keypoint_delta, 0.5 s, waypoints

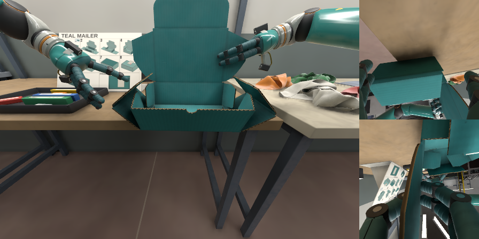R 138 9 428, -93 36 3, -6 -6 -100, 0, tips 0 -7 145, 12 8 146, -12 6 146. L -198 86 359, 74 66 6, 10 -21 97, 126, tips 0 78 144, 12 -76 145, -12 -77 145. Base. Head 0 28. Camera 962, 0 47 88, 100 0 0

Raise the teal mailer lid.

R488498508499497500502503491t500524485i500479489m500483491 L488506506491525488518467480t500525481i500473483m500475483 B500500500
